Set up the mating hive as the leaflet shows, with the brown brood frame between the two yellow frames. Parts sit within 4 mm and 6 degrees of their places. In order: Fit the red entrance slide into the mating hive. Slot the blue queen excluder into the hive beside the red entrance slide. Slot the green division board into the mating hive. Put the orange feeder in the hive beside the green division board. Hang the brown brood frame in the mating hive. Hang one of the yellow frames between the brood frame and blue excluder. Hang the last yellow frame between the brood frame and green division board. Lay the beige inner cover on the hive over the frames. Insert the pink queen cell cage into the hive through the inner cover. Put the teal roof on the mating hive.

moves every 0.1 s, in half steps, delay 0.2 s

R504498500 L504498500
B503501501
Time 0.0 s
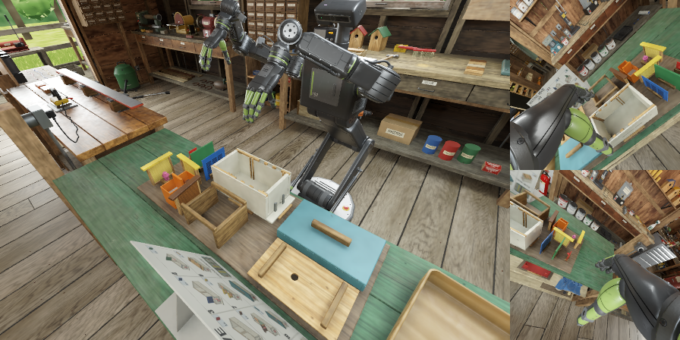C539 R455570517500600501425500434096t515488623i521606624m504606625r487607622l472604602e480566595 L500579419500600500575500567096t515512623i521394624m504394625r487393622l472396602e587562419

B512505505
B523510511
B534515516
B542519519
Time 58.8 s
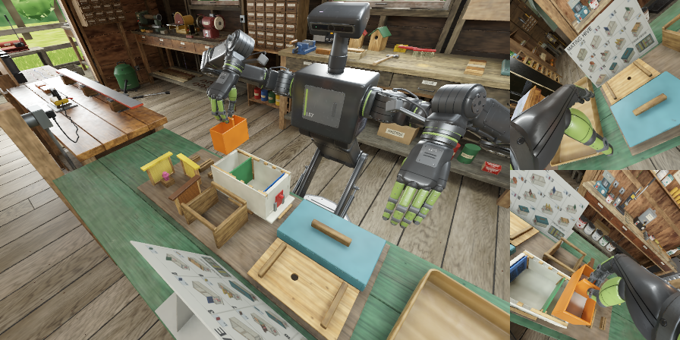C539 R472589421498600498435497424004t515537624i524556625m506556625r490542556l478541551e452567505 L574598338499600500564500577096t515512623i521394624m504394625r487393622l472396602e656584375

R502522504
hold
hold
hold
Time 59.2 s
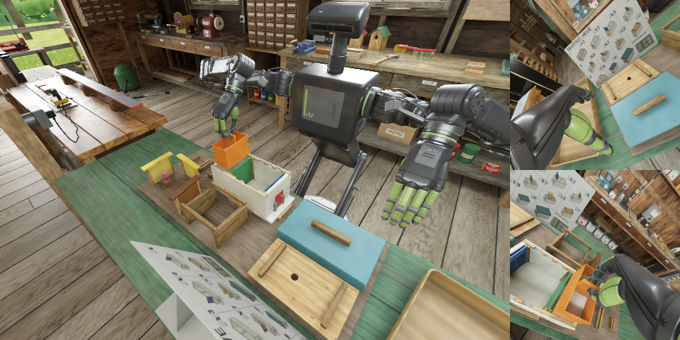C539 R472602422499600498435498424004t515537624i524556625m506556625r490542556l478541551e450573506 L574598338500600500564500577096t515512623i521394624m504394625r487393622l472396602e656584375

hold
hold
Rt500509497r500501499
R500494502
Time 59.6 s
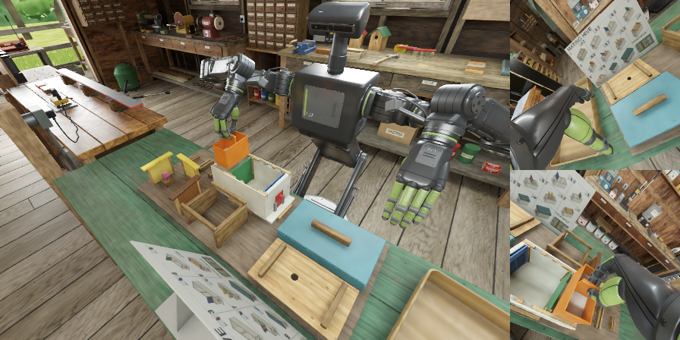C539 R472602422499600498435498424004t515537624i524556625m506556625r490542556l478541551e450573506 L574598338500600500564500577096t515512623i521394624m504394625r487393622l472396602e656584375

hold
hold
R500496504
hold
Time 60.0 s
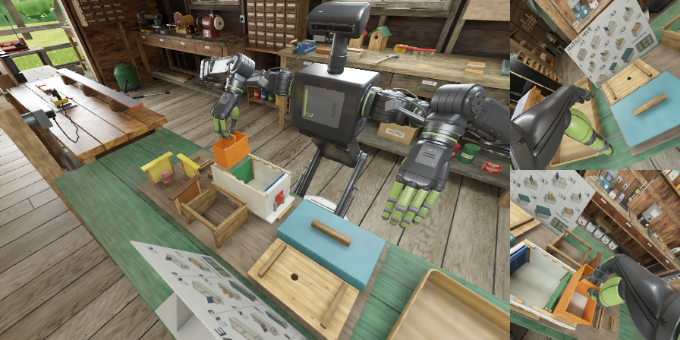C539 R471602421499600498435498424004t514537624i524555625m506556625r490543556l478541551e450573506 L574598338500600500564500577096t515512623i521394624m504394625r487393622l472396602e656584375

R500498502498502502500
R502502502500504502500
R502504502500504502500
R500504502e500496502
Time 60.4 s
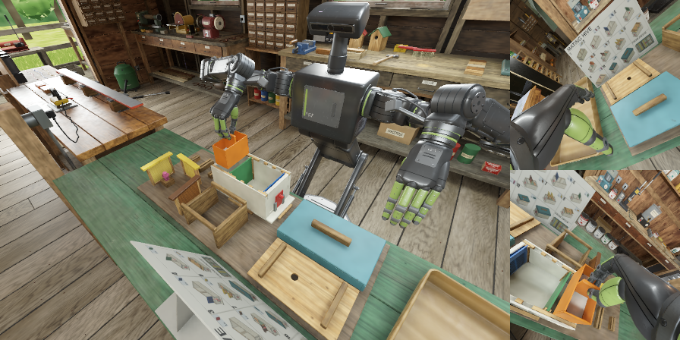C539 R471602421498600497434497425004t514537624i524555625m506556625r490543556l478541551e450573506 L574598338500600500564500577096t515512623i521394624m504394625r487393622l472396602e656584375

R500502502
R500500502
R502504504
R502504504
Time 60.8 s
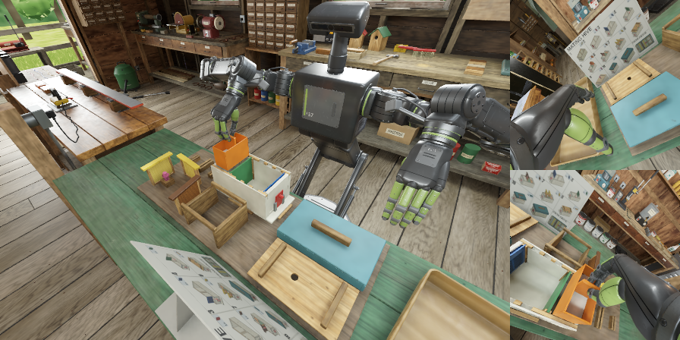C539 R471603421497600497433496426004t514537624i524555625m506556625r490543556l478541551e450572506 L574598338500600500564500576096t515512623i521394624m504394625r487393622l472396602e656584375

R500502502
R500504502
R500504502
hold
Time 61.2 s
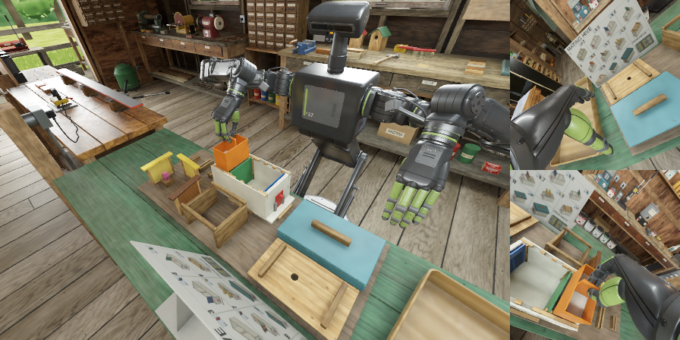C539 R472605421497600497433496426004t514537624i524555625m506556625r490543556l478541551e450573506 L574598338500600500564500577096t515512623i521394624m504394625r487393622l472396602e656584375

hold
R500496504
hold
R500506504
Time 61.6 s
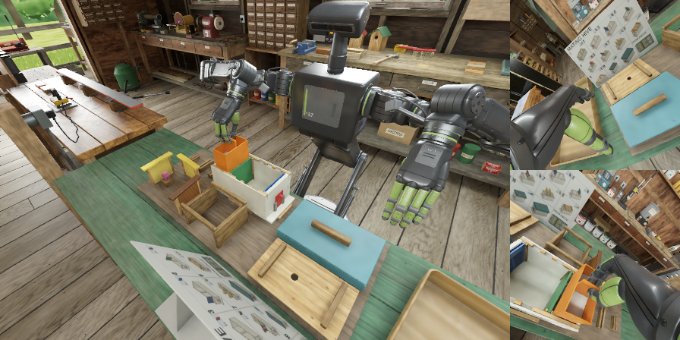C539 R472606421497600497433496426004t514537624i524555625m506556625r490543556l478541551e450574506 L574598338500600500564500577096t515512623i521394624m504394625r487393622l472396602e656584375

R500526502
R500546502
R500560502
R500568504
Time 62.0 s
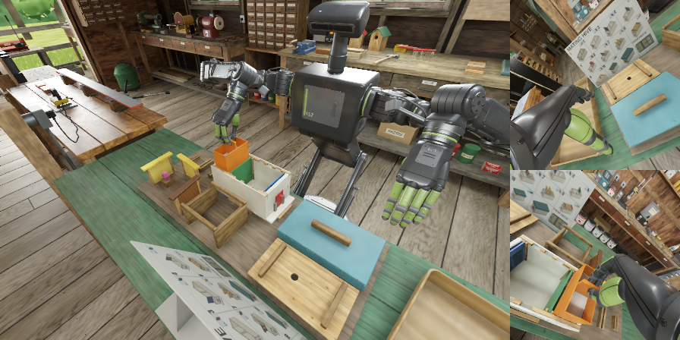C539 R471609421497600497433496426004t514537624i524555625m506556625r490543556l478541551e449575506 L574598338499600500564500577096t515512623i521394624m504394625r487393622l472396602e656584375

R500570502e496530504
R500562502e498522502
R502546502
R502528504
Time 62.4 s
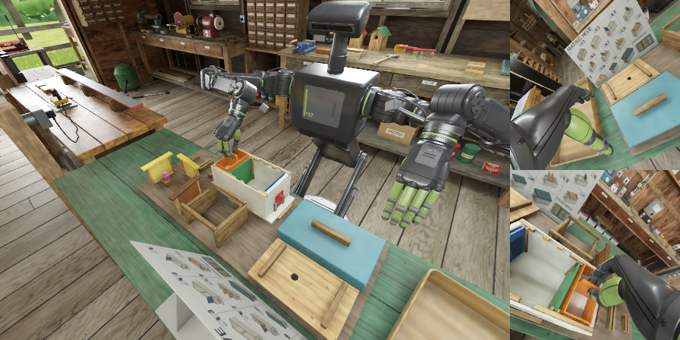C539 R471624421497600498433496426004t514537624i524555625m506556625r490543556l478541551e448582507 L574598338500600500564500577096t515512623i521394624m504394625r487393622l472396602e656584375

R500510504500502500500
hold
hold
R500498502t501507498i499496499m500496498
